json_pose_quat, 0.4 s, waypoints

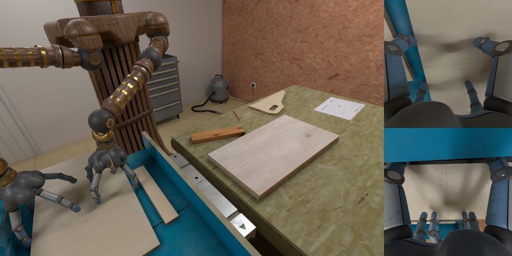R 459 -705 59, 10 29 -95, -45 87 22, 195, tips 0 -118 175, 117 -8 175, 0 109 179, -110 0 179. L 519 -511 46, -5 -14 -99, 46 -88 11, 164, tips 0 90 179, 99 -4 177, 7 -94 177, -89 0 179. Camera 1162 -705 629, -57 63 -52, 77 64 -7
{"right": {"position": [0.459, -0.705, 0.059], "rotation": [0.080, -0.223, 0.963, 0.132], "gripper": 0.195, "thumb": [0.000, -0.118, 0.175], "index": [0.117, -0.008, 0.175], "middle": [0.000, 0.109, 0.179], "ring": [-0.110, 0.000, 0.179]}, "left": {"position": [0.519, -0.511, 0.046], "rotation": [0.064, 0.969, 0.234, -0.039], "gripper": 0.164, "thumb": [0.000, 0.090, 0.179], "index": [0.099, -0.004, 0.177], "middle": [0.007, -0.094, 0.177], "ring": [-0.089, 0.000, 0.179]}}

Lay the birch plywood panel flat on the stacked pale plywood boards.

{"right": {"position": [0.463, -0.691, 0.056], "rotation": [0.091, -0.230, 0.958, 0.147], "gripper": 0.194, "thumb": [0.000, -0.102, 0.182], "index": [0.102, 0.004, 0.182]}, "left": {"position": [0.513, -0.517, 0.040], "rotation": [0.078, 0.968, 0.234, -0.049], "gripper": 0.151, "index": [0.083, 0.003, 0.180], "middle": [0.000, -0.087, 0.180], "ring": [-0.090, 0.000, 0.179]}}
